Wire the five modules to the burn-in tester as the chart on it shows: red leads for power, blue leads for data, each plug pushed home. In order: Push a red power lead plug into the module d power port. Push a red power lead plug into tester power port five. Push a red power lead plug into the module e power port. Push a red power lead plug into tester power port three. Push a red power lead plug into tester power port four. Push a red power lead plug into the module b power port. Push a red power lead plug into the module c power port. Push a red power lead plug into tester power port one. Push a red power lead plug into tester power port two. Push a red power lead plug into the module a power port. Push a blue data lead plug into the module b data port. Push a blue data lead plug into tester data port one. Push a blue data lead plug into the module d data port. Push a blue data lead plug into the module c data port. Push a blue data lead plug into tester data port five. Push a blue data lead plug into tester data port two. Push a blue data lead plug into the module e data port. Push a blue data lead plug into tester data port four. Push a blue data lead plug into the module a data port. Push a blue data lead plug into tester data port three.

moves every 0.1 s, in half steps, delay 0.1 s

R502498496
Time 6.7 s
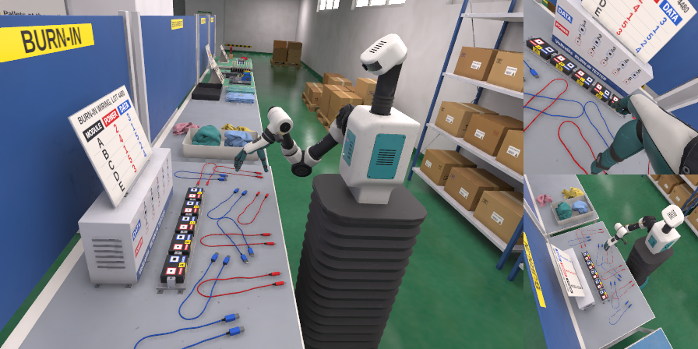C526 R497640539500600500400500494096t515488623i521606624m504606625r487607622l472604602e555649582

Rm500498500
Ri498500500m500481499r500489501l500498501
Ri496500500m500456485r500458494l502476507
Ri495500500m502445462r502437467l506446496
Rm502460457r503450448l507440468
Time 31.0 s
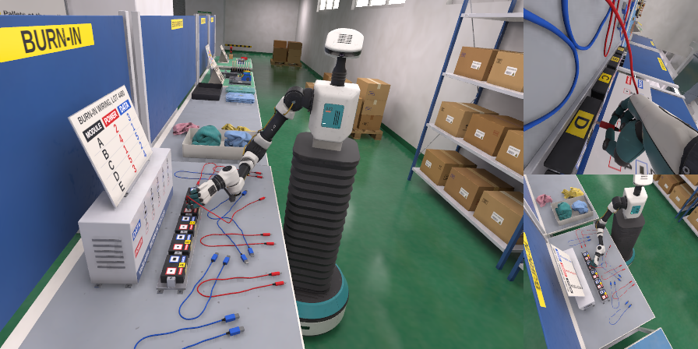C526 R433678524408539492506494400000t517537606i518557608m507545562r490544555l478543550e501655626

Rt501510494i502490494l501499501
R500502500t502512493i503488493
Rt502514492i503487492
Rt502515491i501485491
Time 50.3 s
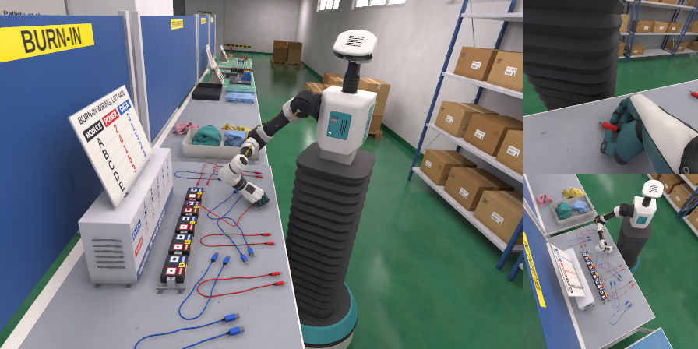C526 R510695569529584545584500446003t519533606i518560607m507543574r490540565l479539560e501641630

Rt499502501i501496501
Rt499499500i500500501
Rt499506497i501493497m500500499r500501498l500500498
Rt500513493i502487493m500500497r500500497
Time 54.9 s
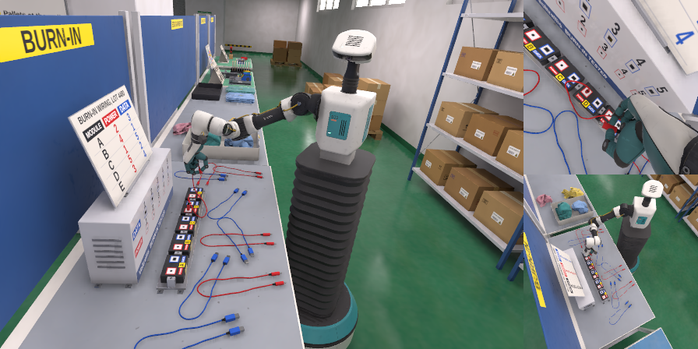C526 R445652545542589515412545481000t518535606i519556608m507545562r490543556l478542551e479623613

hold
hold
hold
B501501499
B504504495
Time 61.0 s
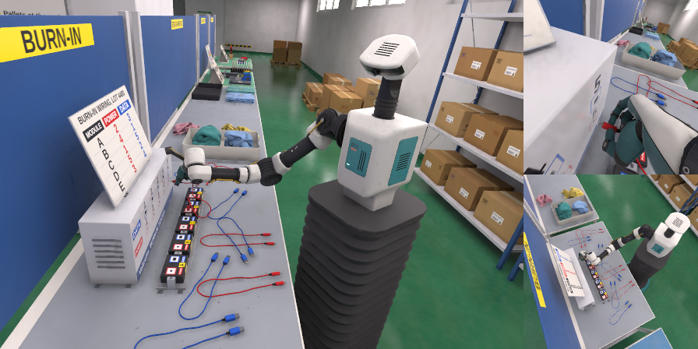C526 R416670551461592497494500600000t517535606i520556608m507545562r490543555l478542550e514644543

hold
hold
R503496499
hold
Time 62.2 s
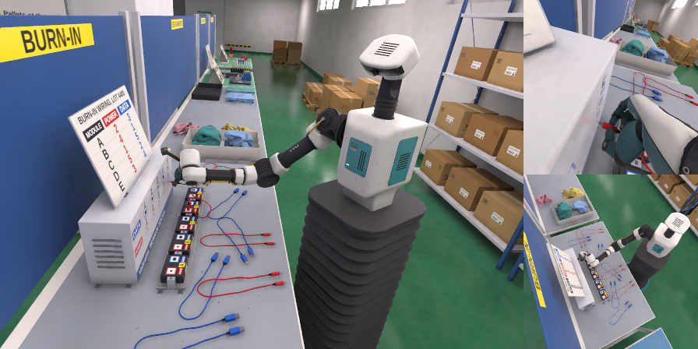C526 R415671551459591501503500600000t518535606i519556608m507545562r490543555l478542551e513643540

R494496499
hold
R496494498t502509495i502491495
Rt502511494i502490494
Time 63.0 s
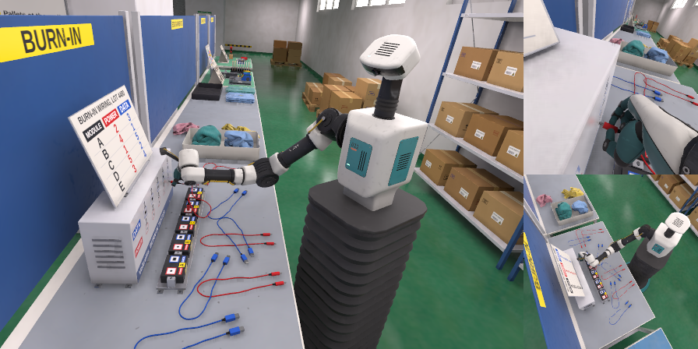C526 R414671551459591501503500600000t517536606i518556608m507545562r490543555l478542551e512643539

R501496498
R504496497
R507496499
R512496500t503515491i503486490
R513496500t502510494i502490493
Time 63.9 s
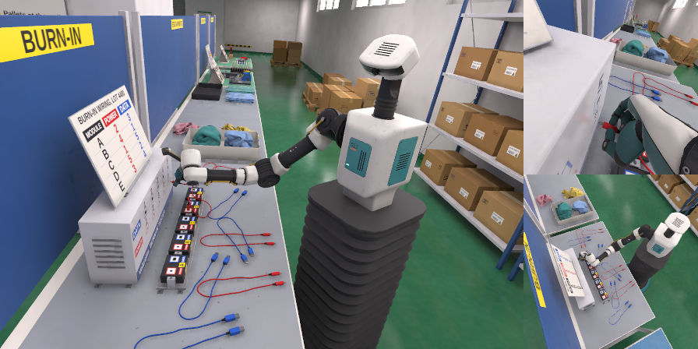C526 R417671551459591501503500600000t518535606i519556608m507545562r490543555l478542551e514644541

hold
hold
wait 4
R501490498500488496500
R501486498499478493500
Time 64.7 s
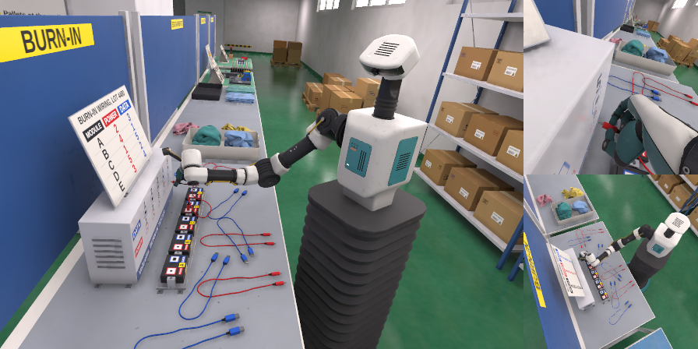C526 R417670551459591500501500600000t518535606i519556608m507545562r490543555l478542551e514644541

R501486498499480493500
hold
hold
hold
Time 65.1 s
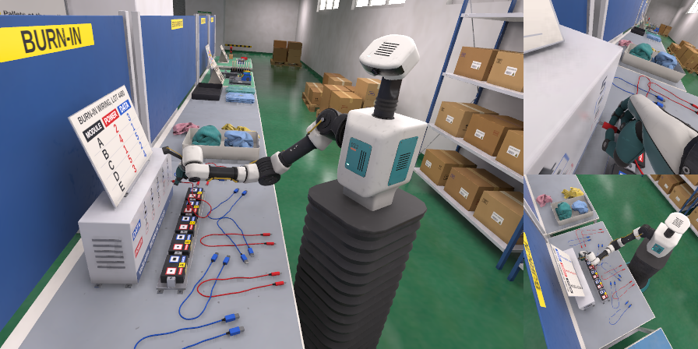C526 R417669551463593497492500600000t518535606i519556608m507545562r490543555l478542551e514643544

hold
R499496502
R495498502
R493496501501502503500
R492496498
R494496499
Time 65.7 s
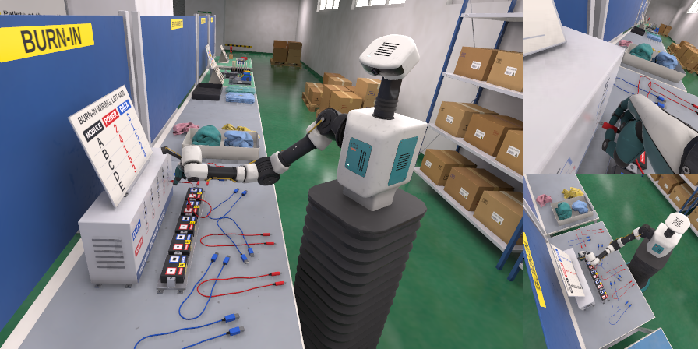C526 R415669551462592497493500600000t518535606i519556608m507545562r490543555l478542551e513643542

R495496497
R496496498
Rt502509495i502491495
Rt502511494i502490494
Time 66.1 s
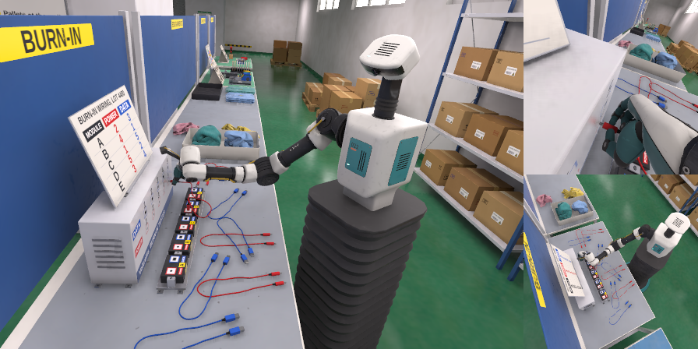C526 R414669551462592497493500600000t517535606i519556608m507545562r490543555l478542551e512642542

Rt502513493i503488493
Rt502515492i503487491
Rt502516491i503485490
Rt503517490i504484489
R499496497
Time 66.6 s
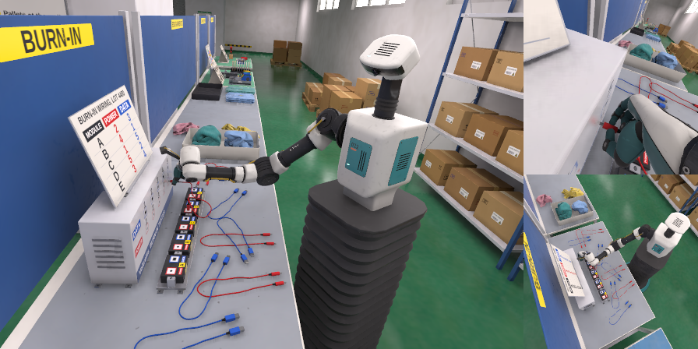C526 R414669551462592497493500600000t517536606i519556608m507545562r490543555l478542551e512642542

R495496497
R493494496
R491494495
R491494495
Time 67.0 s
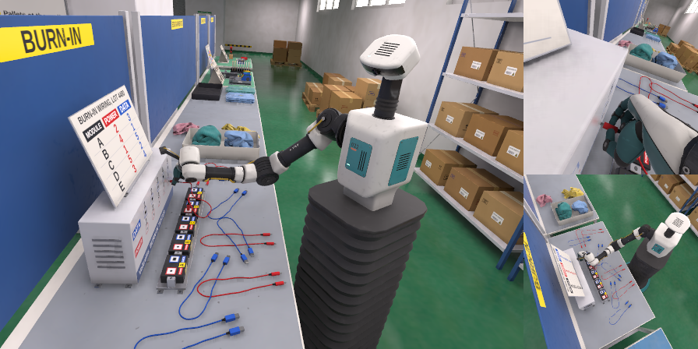C526 R414669551462592497493500600000t517536605i519556608m507545562r490543555l478542551e512642541

hold
hold
hold
hold
hold
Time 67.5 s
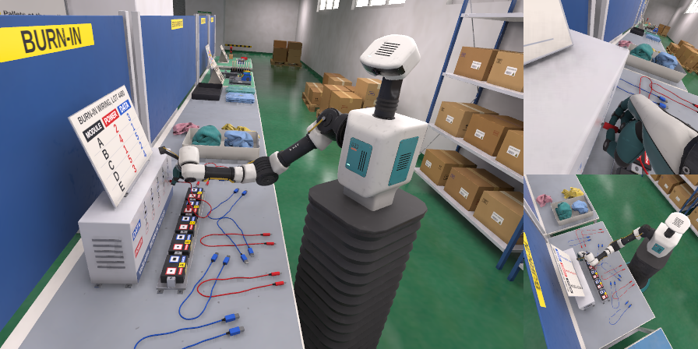C526 R413669551462592497493500600000t516536605i518556608m507545562r490543555l478542551e511642540

R491494495
R488492493
R488492493500498500500
hold
R489494494
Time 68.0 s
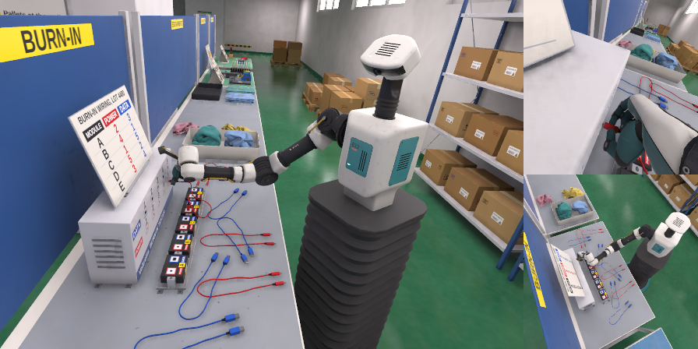C526 R413669551462593497493500600000t516536605i518556608m507545562r490543555l478542551e511641540

hold
hold
R486494492
R487494491
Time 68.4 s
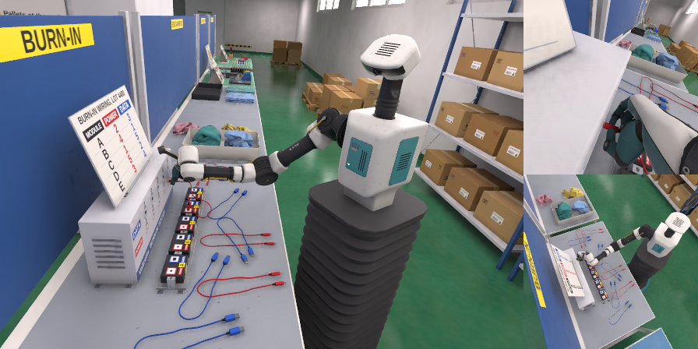C526 R412669551462593497493500600000t516536605i518556608m507545562r490543555l478542551e510641539

R490494490
R489494492
hold
hold
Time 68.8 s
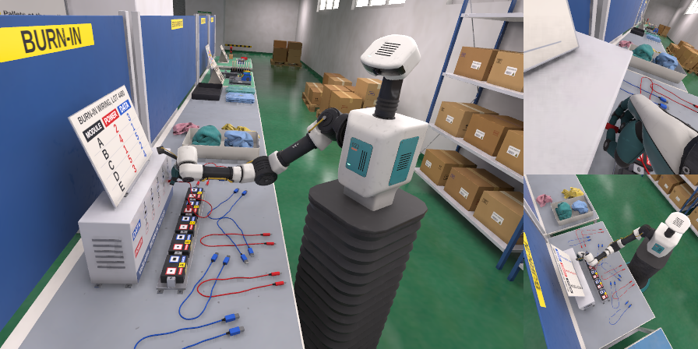C526 R412669551462593498493500600000t516536605i518557608m507545562r490543555l478542551e510641538

R494494494
R499494497
R505496498
R509496500
hold
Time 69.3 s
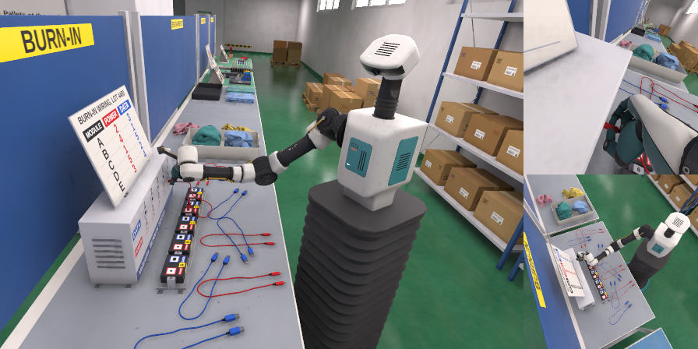C526 R412669551462592497492500600000t517536605i518556608m507545562r490543555l478542551e511642540

Rt503514492i503486491
Rt502510495i502490494
Rt502507497i502493496
hold
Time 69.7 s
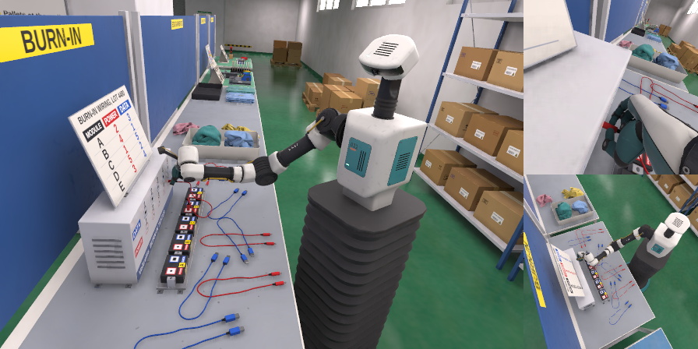C526 R412669551462592497492500600000t518536606i519556608m507545562r490543555l478542551e511642540

Rt501504498i501496498
R501496498t499500500i499500500
R500496500t499498500i499502500
Rt500496500i499504500
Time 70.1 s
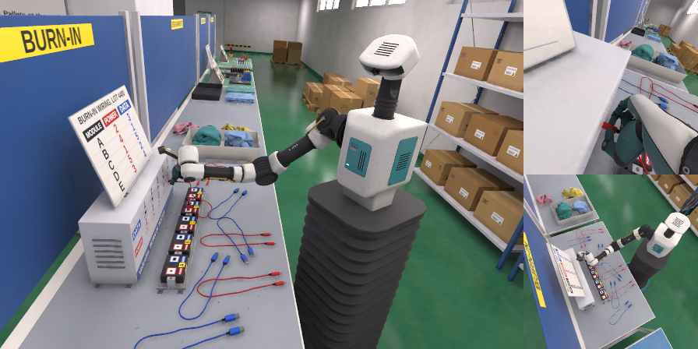C526 R412669551462592497492500600001t518535606i519557608m507545562r490543555l478542551e511642540

R504494500t500494498i499510499m500499503r500499502l500499501
R510488499t499491500m500499506r500498506l501497503
R516478500t499496501i499505500r500499504l500499504
R521470500m500500506r500497504l501499503
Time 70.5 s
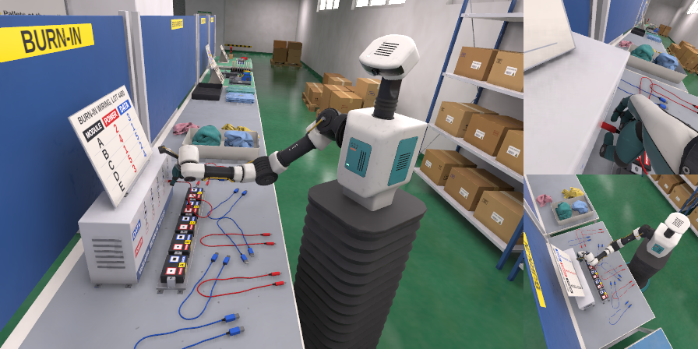C526 R413668551462592497492500600014t518527605i518567607m507544567r490541559l478540553e511642541

R527458501m500500506r500499505l500501504
R533448502l501499504
R535440503m500500503r500501503l501499504
R536440501r500500502
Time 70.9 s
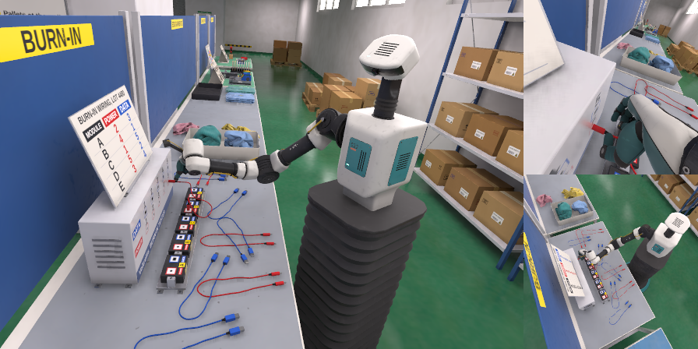C526 R418660551462592497492500600013t517527606i517567608m507544573r490540564l478539558e513642545

R530450500t500502499i500498499
R521462500t501504498i501496498m500500498r500500499l500501499
R512476500t500501500i500498500m499500500r500501500l500501500
Rt500503499i500497499m500500499r500500499l500500499
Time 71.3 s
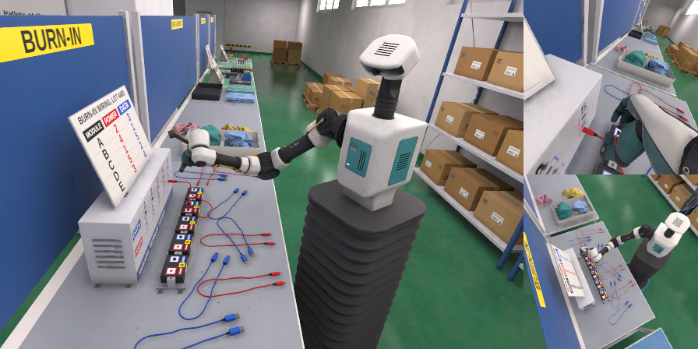C526 R423652552462592497492500600009t518530605i518564607m506544573r490540565l479539559e514640551

Rt500499501i500501501m500500502r500500501l500500501
Rm500500501
hold
hold
B498496496
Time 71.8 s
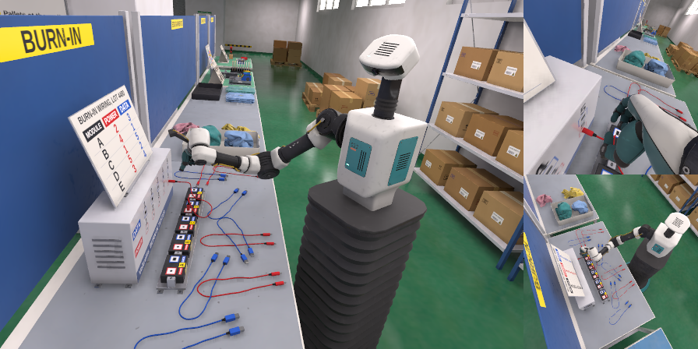C526 R423651552462592497492500600010t518529606i518565608m506544574r490540566l478539560e513640551

B496489489
B492482480
B489475473
B486470467
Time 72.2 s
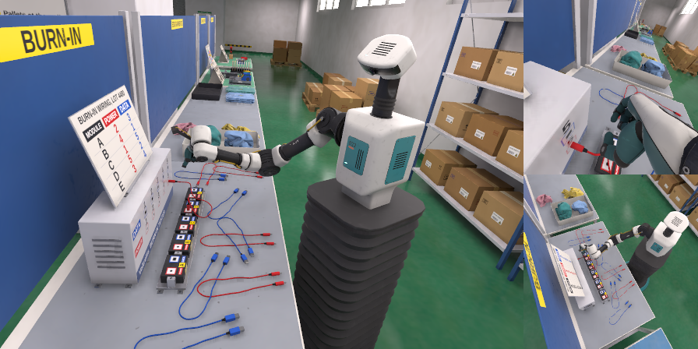C526 R425651564462592499497500600010t518529606i518565608m506544574r490540566l478539560e515640558

B485465463
B484464461
B484464460
B484465461
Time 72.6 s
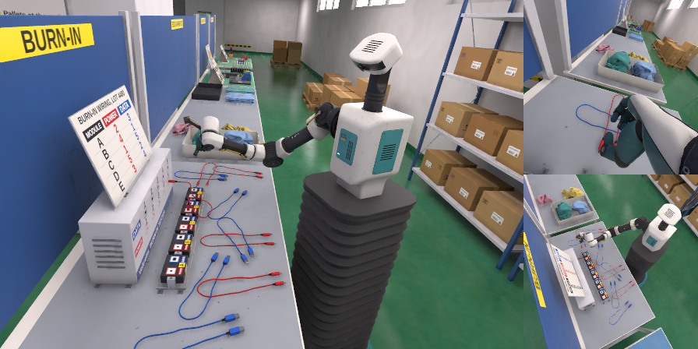C526 R433652603462592503509500600010t518529606i518565608m506544574r490540566l478539560e522640587

B485468465
B488473471
B491479477
B494486484
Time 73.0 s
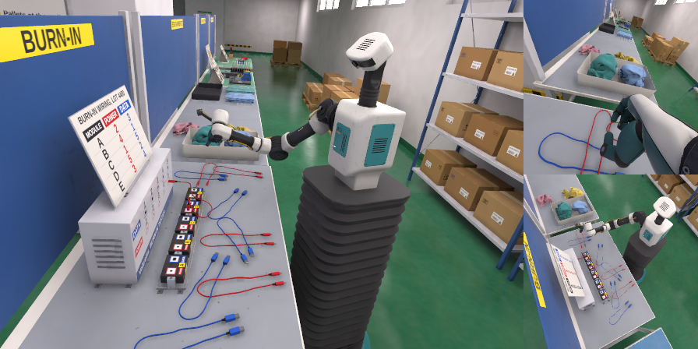C526 R442651630462592506518500598010t518529606i518565608m506544574r490540566l478539560e529640606

B497494493
hold
hold
hold
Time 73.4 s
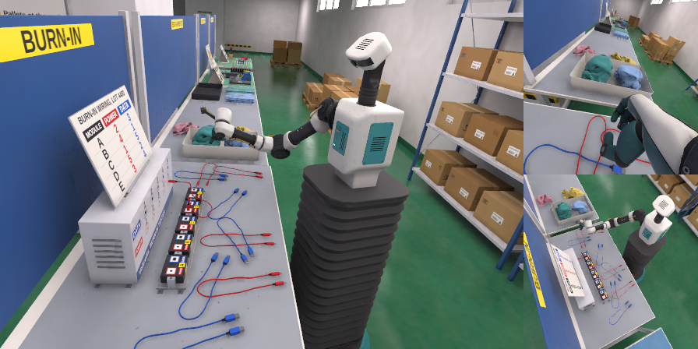C526 R443651633462592507519500598010t518529606i518565608m506544574r490540566l478539560e530640609

hold
hold
hold
hold
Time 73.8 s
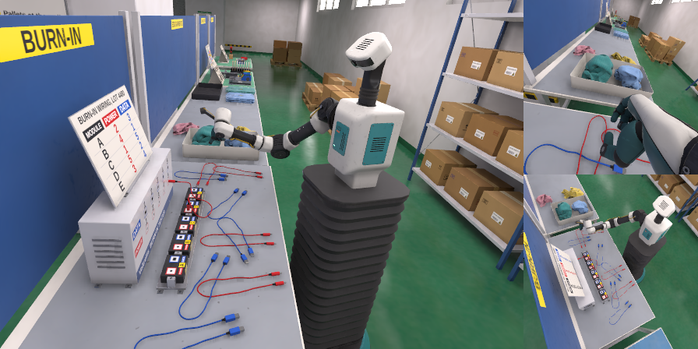C526 R443651634463592507519500598010t518529606i518565608m506544574r490540566l478539560e530640609

hold
hold
R501496498
hold
R499500497499494497500
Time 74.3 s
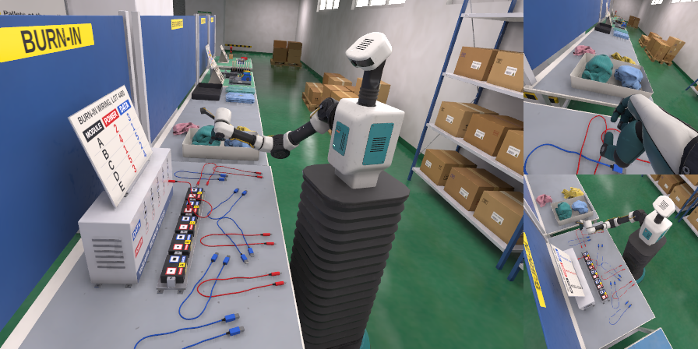C526 R443651633463592507519500598010t518529606i518565608m506544574r490540566l478539560e530640609

R493506496497486496500
R486516492497472494500
R478524490497460489500
R473534483494446485500
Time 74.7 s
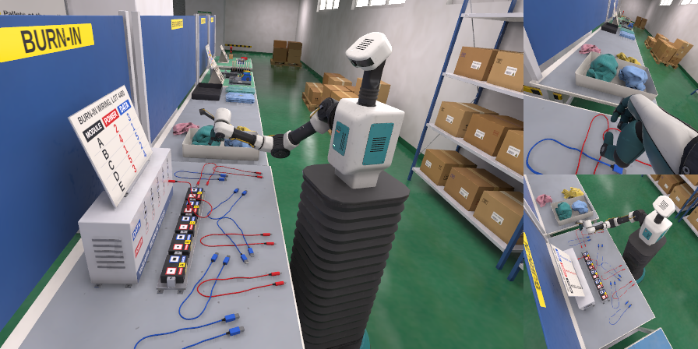C526 R441654632465594501506501600010t518529606i518565608m506544574r490540566l478539560e531640610

R470540479493436485500
R472542476492430486500
R474542472491428488500
R479542468489428492500
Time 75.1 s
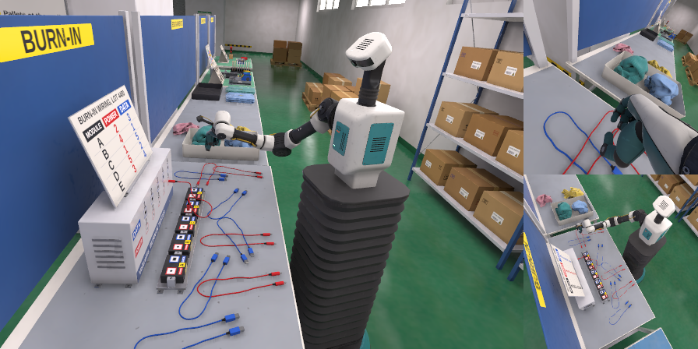C526 R435663628479597484464507593010t518529606i518565608m506544574r490540566l478539560e533638614

R484542466488428493500
R490542465488428498500
R491540463485428503500
R494540460482430508500
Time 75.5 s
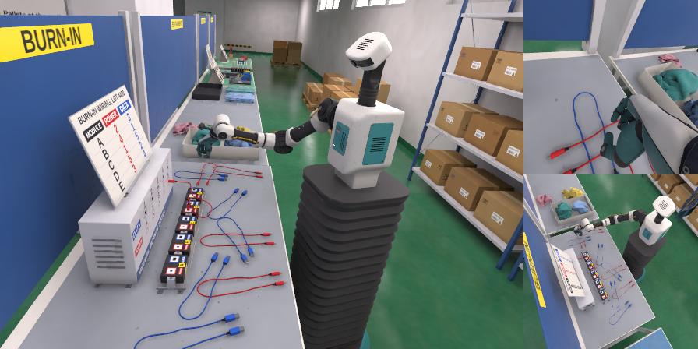C526 R433672621495595470425516565010t518529606i518565608m506544574r490540566l478539560e535636618

R497538460481432515500
R498536458477436522500
R498534458475444525500
R498530462477454526500
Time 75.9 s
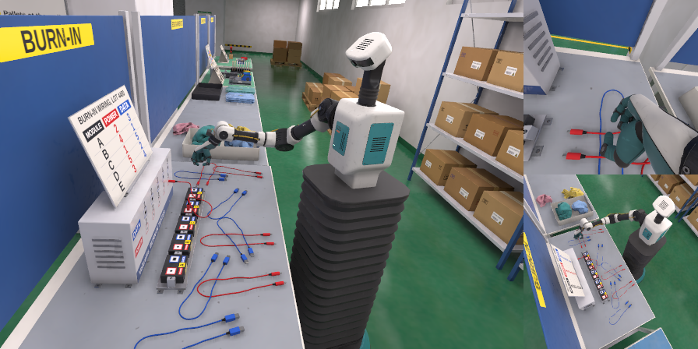C526 R432679614502591459405515528010t518529606i518565608m506544574r490540566l478539560e536635620

R498526467479466525500
R498520478486480517500
R500516487492492511500
R501508494
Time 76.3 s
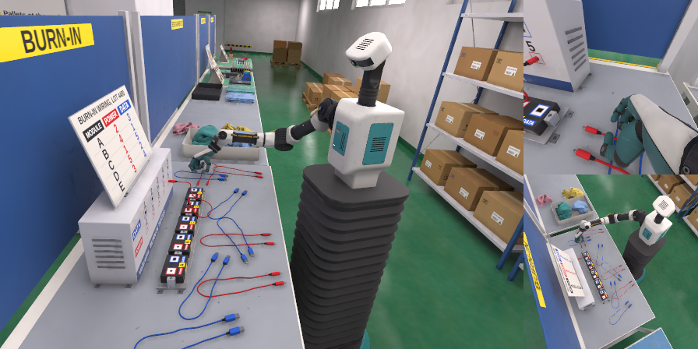C526 R431685607500584446400502502010t518529606i518565608m506544574r490540566l478539560e534635619

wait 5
R504496497
hold
hold
hold
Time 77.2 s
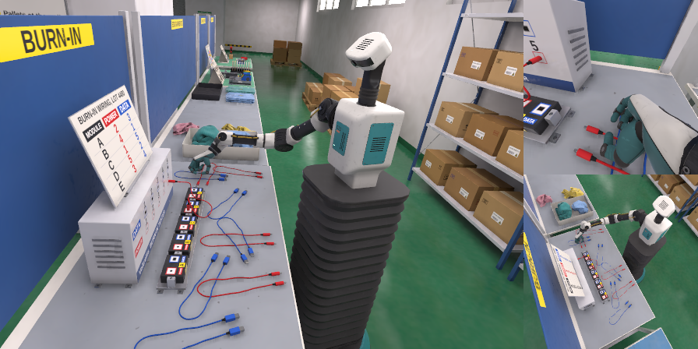C526 R431686606499584446400500502010t518529606i518565608m506544574r490540566l478539560e535635619

R502498492
R501502482
R500508470
R500512463
R500518463
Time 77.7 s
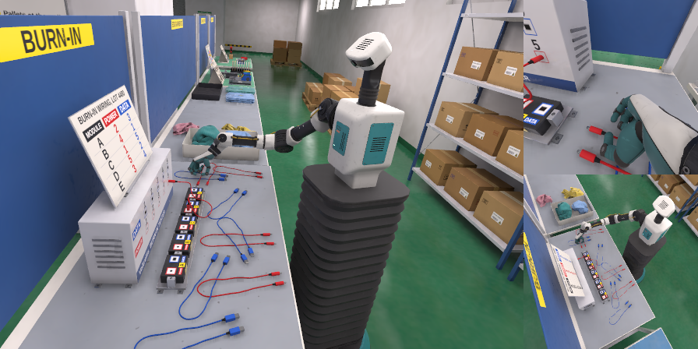C526 R431688603499584446400500502010t518529606i518565608m506544574r490540566l478539560e535638617

R499520468
R501520478
R501520485
R503516490
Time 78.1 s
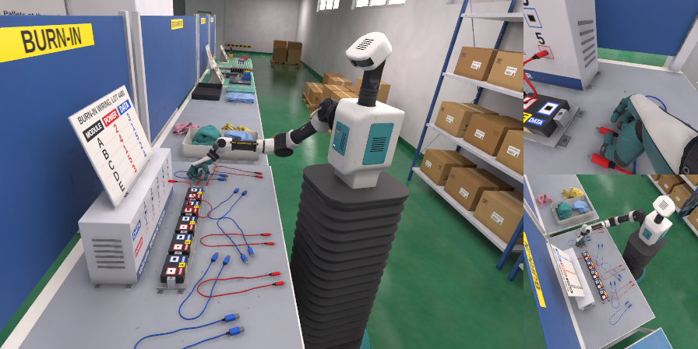C526 R430692598499584446400500502010t518529606i518565608m506544574r490540566l478539560e534640613

R501510494
R501506498
R503506499t500505500i500495500
R503508499
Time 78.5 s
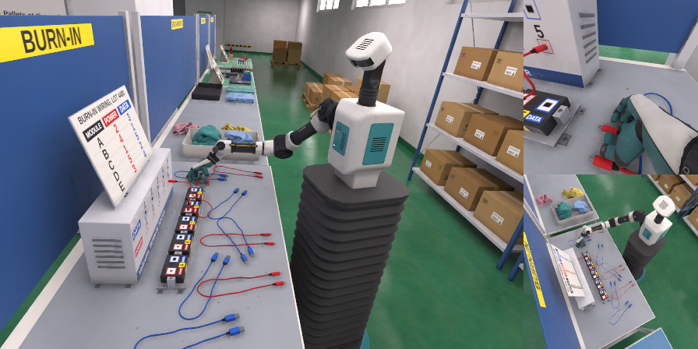C526 R430695597499584446400500502010t518529606i518565608m506544574r490540566l479539559e534641611

R504508497i500495500
Ri501495500
R504506497t500501500i501495500
Ri501495500
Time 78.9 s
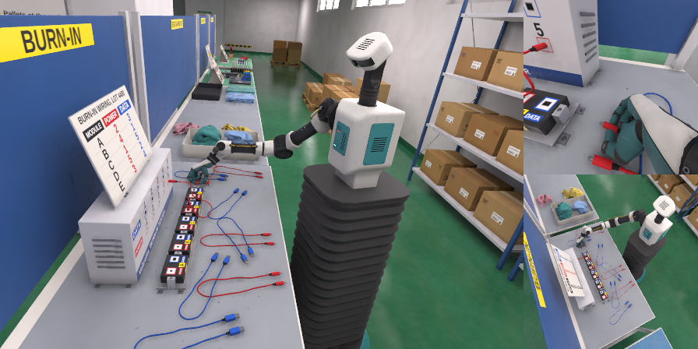C526 R430695597498584446400499502003t518534606i518559608m506544574r490540566l479539559e534641611

Rt500505498i501494497m500500499r500500499l500500499
Rt501512494i502488493m500500497r500500497l500500498
Rt502518490i503483489l500500497
Rm500500497r500500497
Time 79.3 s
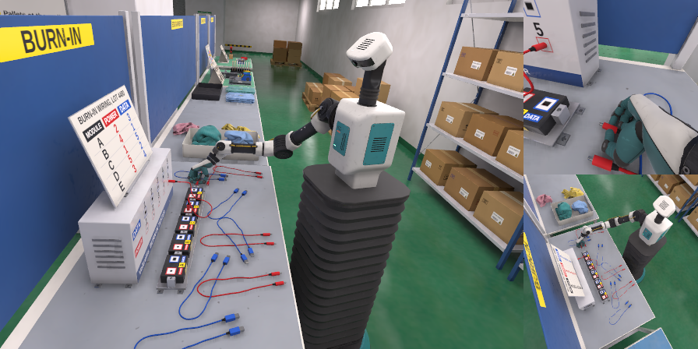C526 R430695597498585447400499502000t518535606i519556608m506544573r490540565l479539558e533641611

Rm500500497r500500497l501501498
Rt502518490m500500497r500500497l501501498
Ri503483489m500500497r500500497l500501498
hold
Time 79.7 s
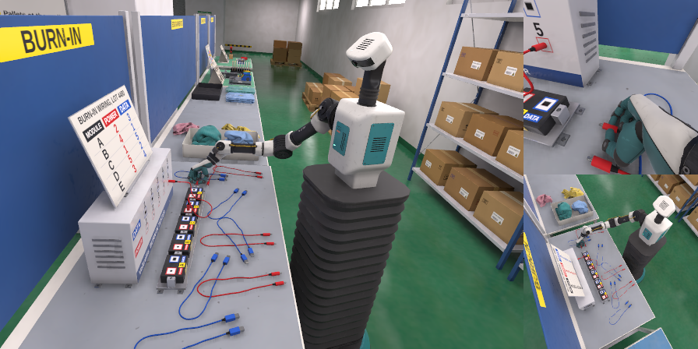C526 R430695597498584446400499502000t518535606i519556608m506544569r490540561l480540555e533641611

Rm500500497r500501497l500500498
hold
Rm500500497r500501498l500501498
hold
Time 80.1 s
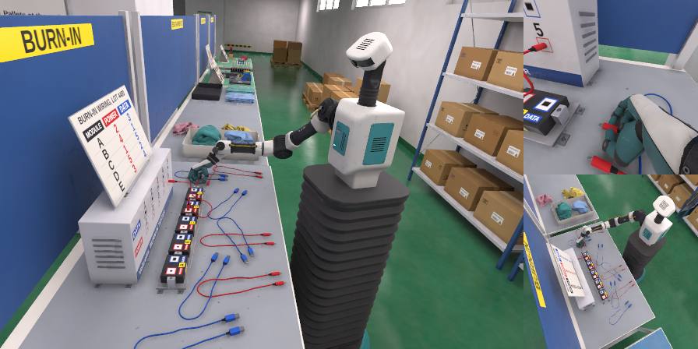C526 R430695597498584446400499502000t518535606i519556608m506544565r490541558l479541553e533641611

Rm500501498r499501499l500501499
hold
R506502497
R506494497r500501499l500500499
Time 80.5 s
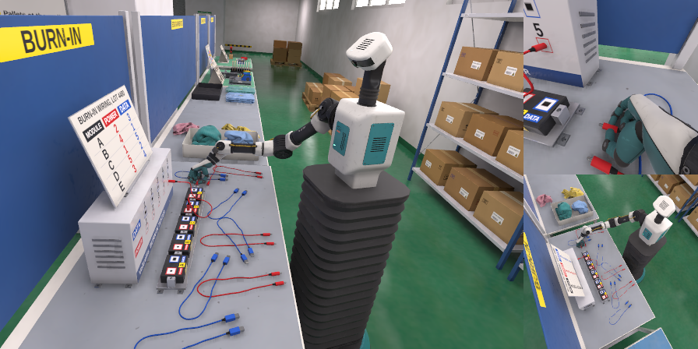C526 R430695597498584446400499502000t518535606i519556608m506545563r490542557l479542552e533641611

R506482497
R504462497
R501444498500498500500t502515492i503485490r500501499
R500430500500496500500t502510495i502489494m500501499
